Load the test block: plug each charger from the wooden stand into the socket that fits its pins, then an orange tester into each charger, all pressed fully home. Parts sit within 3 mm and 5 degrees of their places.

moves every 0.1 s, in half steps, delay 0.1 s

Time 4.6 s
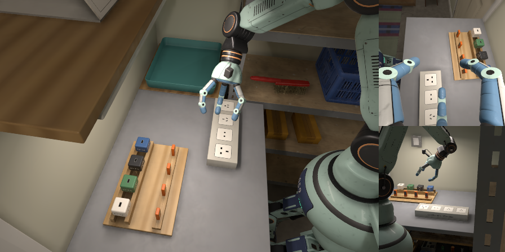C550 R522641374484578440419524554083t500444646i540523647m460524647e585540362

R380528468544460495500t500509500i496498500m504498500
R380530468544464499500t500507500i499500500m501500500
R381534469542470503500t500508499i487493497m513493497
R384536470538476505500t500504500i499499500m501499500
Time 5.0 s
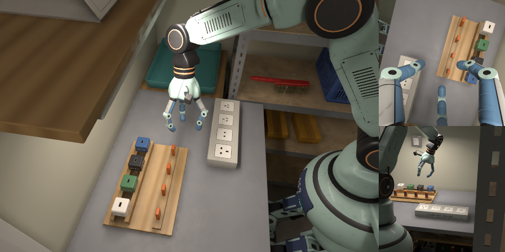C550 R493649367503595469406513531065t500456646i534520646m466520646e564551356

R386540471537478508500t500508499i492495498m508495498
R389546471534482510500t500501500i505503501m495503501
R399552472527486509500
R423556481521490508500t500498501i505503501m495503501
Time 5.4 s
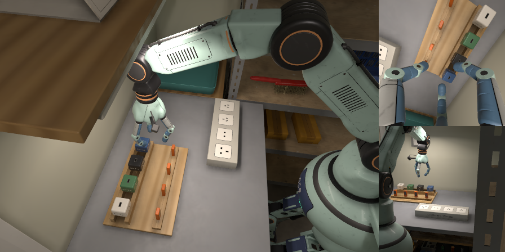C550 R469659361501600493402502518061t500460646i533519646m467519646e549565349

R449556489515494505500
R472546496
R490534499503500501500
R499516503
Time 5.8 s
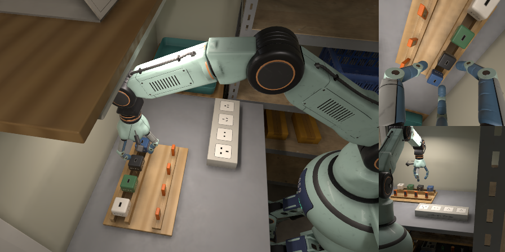C550 R462668360500600500401500515064t500459647i534520646m466520646e543573347

hold
R501500502500500500500
hold
R500502500
R499510498
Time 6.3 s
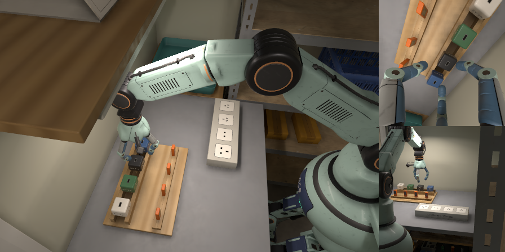C550 R462670360500600500401500515064t500459647i534520646m465520646e542574347

R497520499
R497528499
R496534498500498500500
R496538498
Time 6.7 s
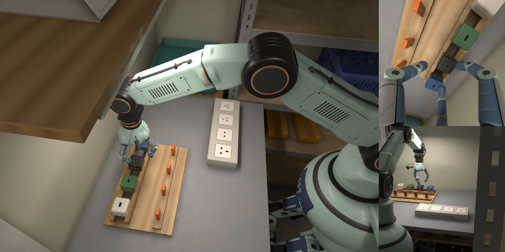C550 R462675360500600500401500515064t500459647i534520646m465520646e541576347

R496538498
R499538498
R499536498
R500530500
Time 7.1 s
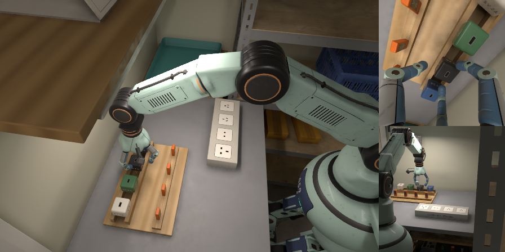C550 R461683359500600500401500514064t500459647i534520646m465520646e539581347

R500522500
R500512500
hold
hold
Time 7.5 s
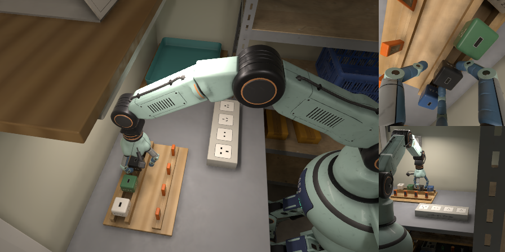C550 R461687359500600500401500514064t500459647i534520646m466520646e538583347

hold
Rt500512500i490494500m510494500
hold
Rt500508500i491494500m509494500
Rt500505498i491495497m509495497
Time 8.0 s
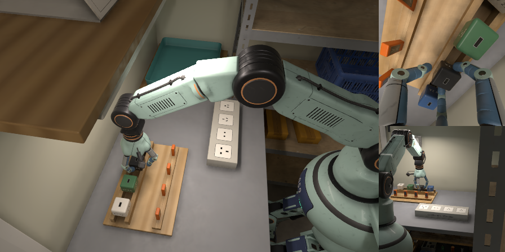C550 R461687359500600500401500514048t500470647i529516647m471516647e538583347

Rt500515493i477488489m523488489
Rt500525487i464481478m535481478
Rt500523487i462481475m538481475
Rt500520489
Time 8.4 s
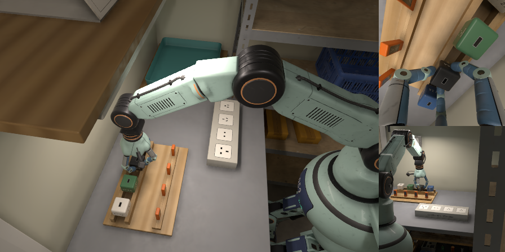C550 R461687359500600500401500514038t500479643i528512645m472512645e538583347

Ri462482476
hold
Ri462483476m538482476
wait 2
R502476499
R504450500500498500500
R518424503502490503500
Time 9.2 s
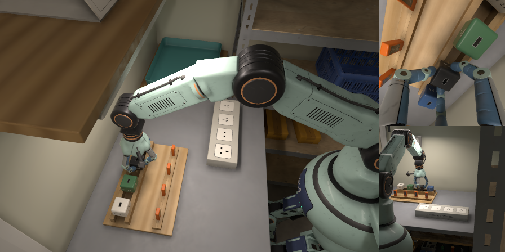C550 R461684359500600500401500514038t500479642i528512645m473512645e539580347

R536412509503480510500
R559428513509468523500
R581454518514460534500
R597470521519452535500
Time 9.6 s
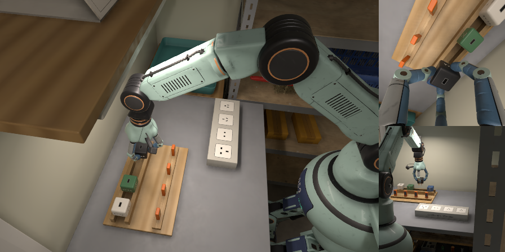C550 R468669361490599503401490499038t500479642i528512645m473512645e550563346

R604482521526446531500
R608492521530438522500t500519490i461484476m538483476
R610498522531434505500
R609500525532434490500
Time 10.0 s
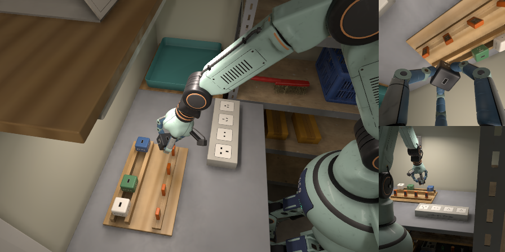C550 R493664367463592510418472450038t500479642i528512645m473512645e575541345

R606504525528434481500
R604508526519434470500
R600514526507440458500
R593520526498446454500
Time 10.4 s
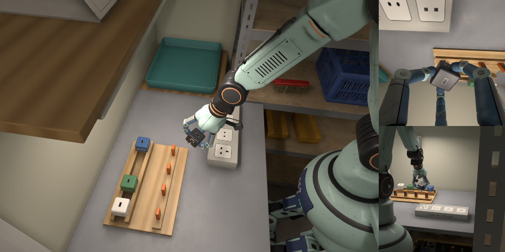C550 R516665372473596509451494413038t500479642i528512645m472512645e584536346

R586524523493452458500
R570532519492464467500m539484476
R548540513493476481500
R526538508497488490500
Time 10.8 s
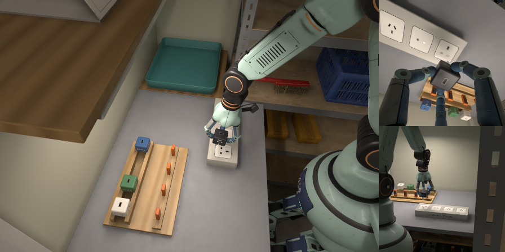C550 R533670376495600500478499402038t500479642i528512645m472512645e582538350

R509526504500496496500
R502516499
hold
R500502500
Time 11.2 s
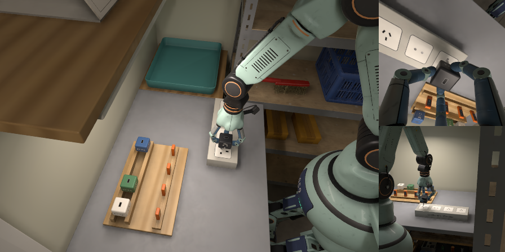C550 R537676377500600499484499401038t500479642i528512645m473512645e578540353

Ri461485475
hold
hold
R500500500
R499504498502500499500t500518490m540485475
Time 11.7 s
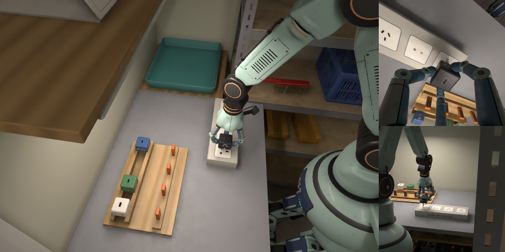C550 R537677377500600499484499401038t500479642i527512645m472512645e578541353

R498510497504500500500
R498510497
R500510496503502501500
R501510497
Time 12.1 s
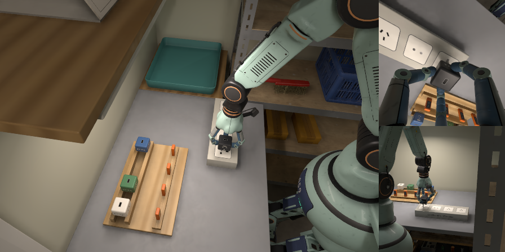C550 R536678376500600501484501401038t500479642i528512645m473513645e577541353

R502510499
R500510500
R500510500
R500510500
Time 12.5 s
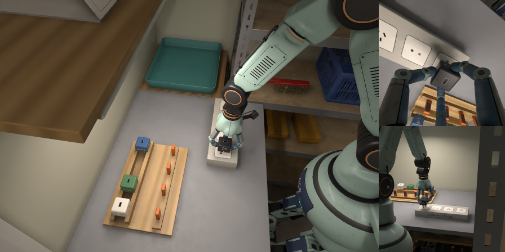C550 R536680376500600502483501401038t500479642i528512645m473513645e575542353

R500510500t500517492i460485475
R500508500
hold
hold
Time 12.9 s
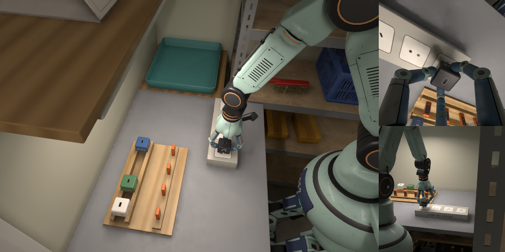C550 R536682376500600502483501401038t500479642i528512645m473513645e574543354

R500508500
R498516501
R498520501
R500522500
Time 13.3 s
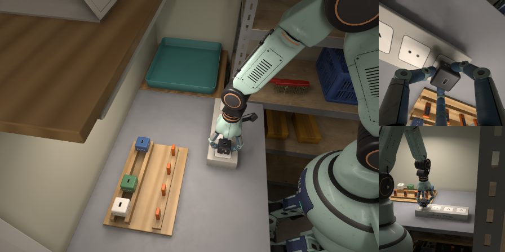C550 R536684376500600502483501401038t500479642i528512645m473513645e573544354

R500522500
R500524500
R500524500
R500522500t500519490i463482478m537482477
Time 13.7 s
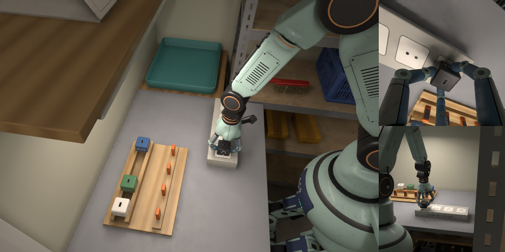C550 R536686376500600501483501401038t500479642i527512644m473513645e571546355

hold
hold
hold
R500510500
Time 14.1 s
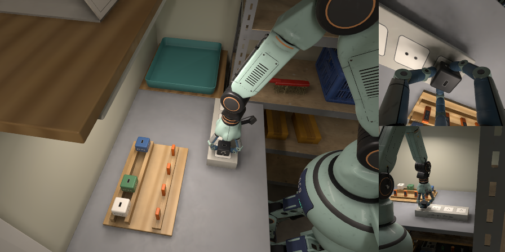C550 R536687376499600502483501401036t500480642i528509644m473511644e571546356

R500502500
R499498498
R499496498
hold
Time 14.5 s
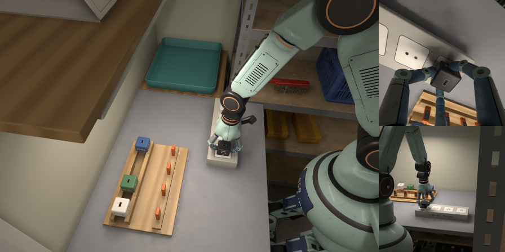C550 R536686376500600501483501401036t500480642i528509644m473510644e571546355

hold
R500500500t500510495i479492491m520491491
Rt500501500i499500500m501500500
Rt500498500i502501500m498501500
R500496500t500496500i503502500m497502500
R500478500t500488502i506506501m494505501
R495456496500502500500t500485503i507509501m493508501
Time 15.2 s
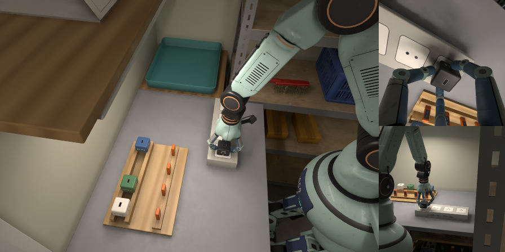C550 R536685376500600502483501401044t500476643i531511645m469512645e571545355

R473442479501512506500t500488503i504508501m496506501
R446438458503526512500t500493502i501504501m499504501
R422450440501538525500i499502501
R407470432499546533500t500498501
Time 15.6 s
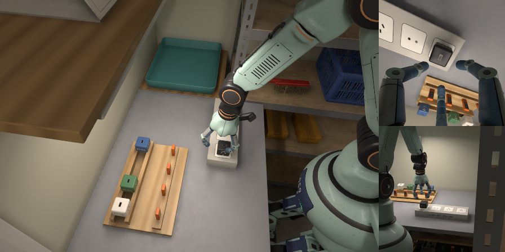C550 R525672368489599504465501406064t500461646i536520646m465520646e579539347

R405482432492554533500
R401488429485558533500t500499500
R398496428478560522500
R398498428474562511500
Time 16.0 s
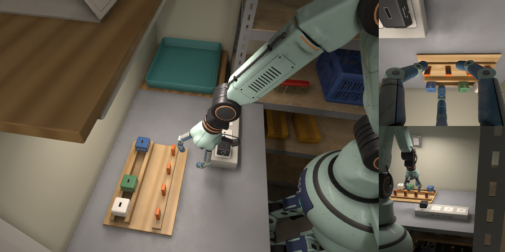C550 R506669355472596506434485426065t500460647i535520647m465520646e577539342

R396502429474562504500
R395504428475562497500
R397506427477560486500
R395510428480558475500
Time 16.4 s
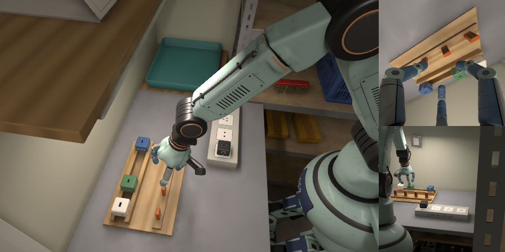C550 R483669339474597502408476468065t500460647i535520647m465520646e565547338

R397514431487552471500
R401516434491546470500
R417518445496534479500
R438518460498522489500
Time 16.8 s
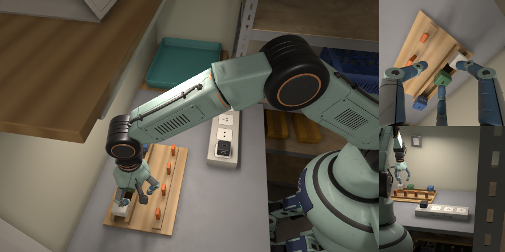C550 R462672324497600500400497506065t500459647i535520647m465520646e545569331

R464520475500514496500
R485520490500506500500
R495512499
hold
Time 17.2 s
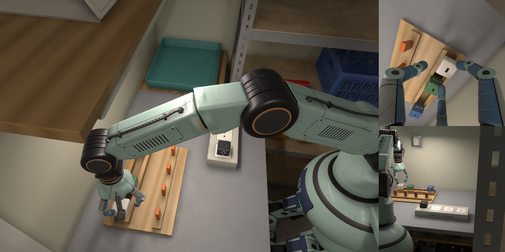C550 R455677319501600500401501515065t500459647i535520647m465520646e536584328

hold
hold
hold
R498516501
R498530501501498502500
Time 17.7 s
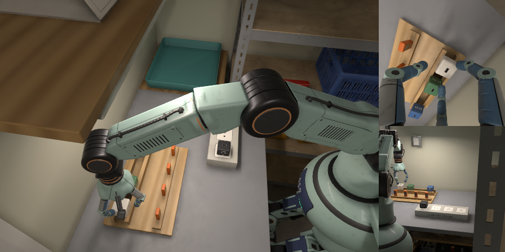C550 R455677319500600500401500515065t500459647i535520647m465520646e537584328

R497538499
R499536498
R500530500
R501520502
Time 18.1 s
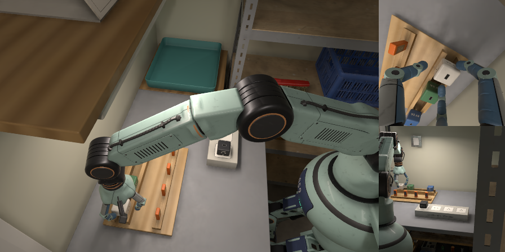C550 R455685319500600500401500514065t500459647i535520647m465520646e535588327

R498510501
hold
R500500500
hold
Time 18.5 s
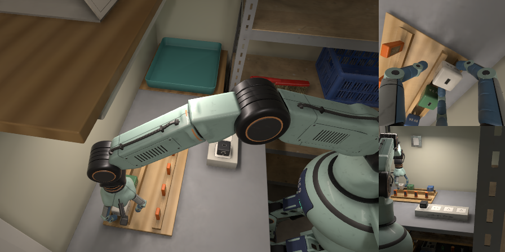C550 R455687319500600500401500514065t500459647i535520647m465520646e534589327

Rt500506500i495497500m505497500
Rt500512500i489494500m510494500
Rt500512500i489494500m510494500
Rt500504499i494497498m506497499
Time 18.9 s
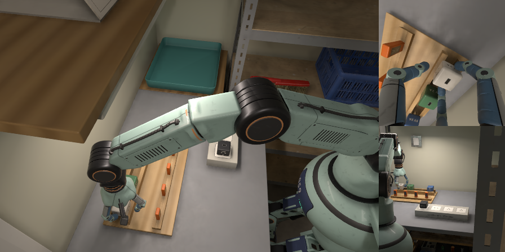C550 R455687320500600500401500514054t500465647i531517647m469517647e535589327

Rt500510495i482491492m518491492
Rt500520490i469484483m531484483
Rt500526486i462481475m539481475
Rt500520489i461482475m539483475
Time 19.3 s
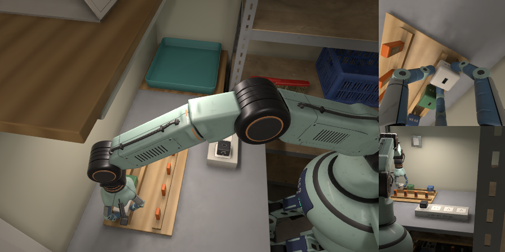C550 R455687320500600500401500514038t500479642i528511645m472511645e535589327

Rt500518490
hold
Ri461483475
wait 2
R500476500
R504450502500498500500
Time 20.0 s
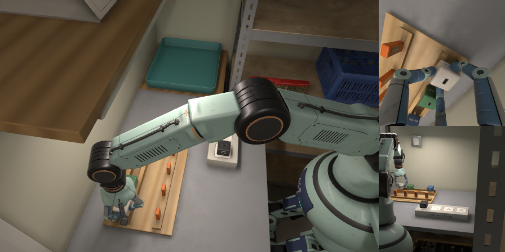C550 R455687320500600500401500514037t500479642i527511645m472511645e535588327

R516422511499492503500
R532410525500484507500
R555424548501476518500t500518491i461484475m539485475
R576450568505468527500
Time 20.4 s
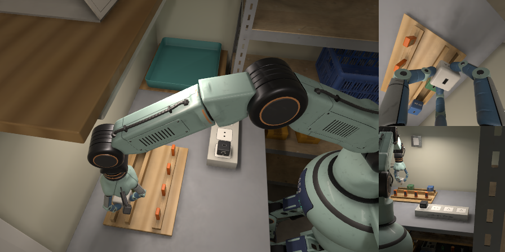C550 R458672322496600500400496508037t500479642i527511645m472511645e541575329

R592472578508462533500
R597482584515456536500
R597490584520452530500
R596496582526450519500
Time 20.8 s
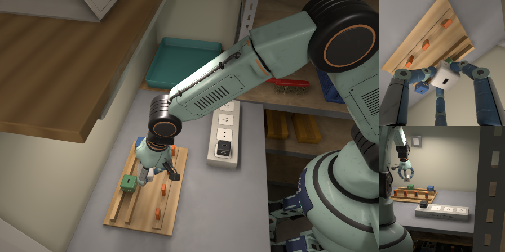C550 R476664339471596501406472479037t500480642i527511645m472511645e562549337

R596500582530450507500
R594502581531450497500
R593502584530450491500i460485474m540485475
R592502587528450485500
